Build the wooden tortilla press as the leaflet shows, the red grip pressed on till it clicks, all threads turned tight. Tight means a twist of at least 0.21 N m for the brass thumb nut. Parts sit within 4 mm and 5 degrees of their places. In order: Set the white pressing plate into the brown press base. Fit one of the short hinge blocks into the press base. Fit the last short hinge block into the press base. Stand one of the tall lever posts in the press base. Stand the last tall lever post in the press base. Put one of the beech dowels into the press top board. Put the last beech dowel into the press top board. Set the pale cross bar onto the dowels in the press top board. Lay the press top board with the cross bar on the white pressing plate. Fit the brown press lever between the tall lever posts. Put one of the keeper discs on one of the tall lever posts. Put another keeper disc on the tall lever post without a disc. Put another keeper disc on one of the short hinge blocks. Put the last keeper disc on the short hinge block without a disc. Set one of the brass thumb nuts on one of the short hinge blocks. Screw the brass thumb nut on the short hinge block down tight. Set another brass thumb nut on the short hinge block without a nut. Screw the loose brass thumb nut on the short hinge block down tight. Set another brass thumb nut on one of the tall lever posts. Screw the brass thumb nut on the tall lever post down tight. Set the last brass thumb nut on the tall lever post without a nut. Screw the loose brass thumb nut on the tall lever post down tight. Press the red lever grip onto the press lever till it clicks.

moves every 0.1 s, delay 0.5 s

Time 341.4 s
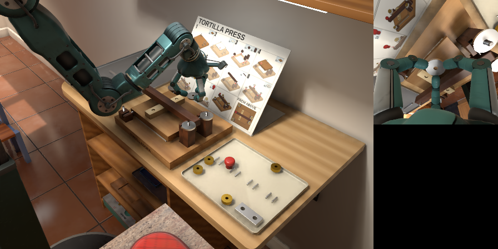C537 R503650490500600500441500420034t500474636i522513636m478513636e436625450

Ri491494494m508494495
Ri491494494m508494495
Ri491494494m508494495
Ri492493494m508494495
R497500499i492493494m508493495
R488496498500497500500i492493494m508493495
R476493498500493500500i492493494m508493495
R466493497500490500500i492493494m508493495
R460496497500489500500i492493494m508493495
R457498497500488500500i492493494m508493495
R456500497500487501500i492493494m508493495
R455501497500487501500i492493494m508493495
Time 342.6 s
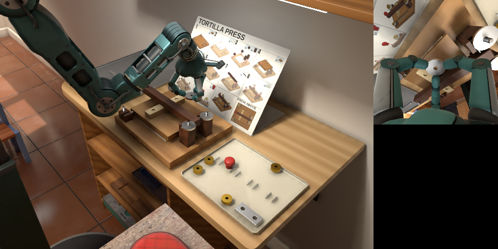C537 R500649490500600500443500418034t500474636i522513636m478513636e435626450

R455501497500487501500i492493494m508493495
R456501496500487501500i492493494m508493495
R456501496500487501500i492493494m508493495
R456502497500487501500i492493494m508493495
R456503497500487501500i492493494m508493495
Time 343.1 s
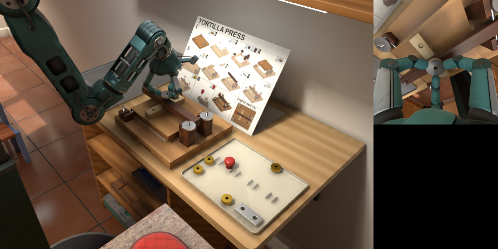C537 R479647489501600500462500408034t500474636i522513636m478513636e424630447

R460507497500488500500i492493494m507493495
R464511497500490500500i492493494m507493495
R468514497500491501500i492493494m507493495
R471515497500492501500i492493494m507493495
R480516498501494501500i492493495m507493495
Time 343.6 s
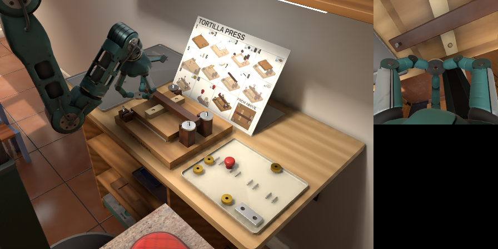C537 R456648488500600500484500401034t500474636i522513636m478513636e410633441

R489515498501497500500i492493495m507493495
R495511499i492493495m507493495
R497507499i492493494m507493495
Ri492493494m507493495
Ri492493494m507493495
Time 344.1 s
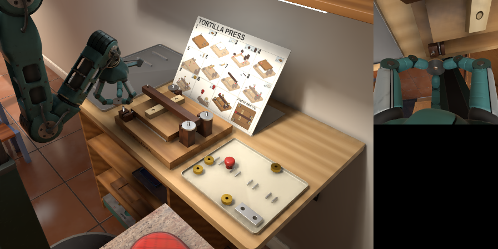C537 R439653487500600499501499400034t500474636i522513636m478513636e397634432

Ri492493494m507493495
Ri492493494m507492495
Ri492493494m507492495
Ri492493494m507492495
R500501499i492493494m507492495
R506502503500499501500i493493494m507492495
R512504506i493493494m507492495
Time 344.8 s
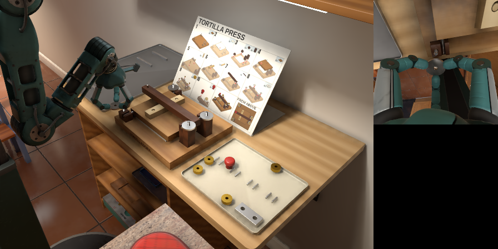C537 R438657487500600500503500400034t500474636i522513636m478513636e393633428

R514505507500500501500i493493495m507492496
R510506505i493493495m507492495
R505507502i493493495m507492495
R501508500i493493495m507492495
Ri493493495m507492495
R498503499i493492495m507492495
Ri493492495m507492495
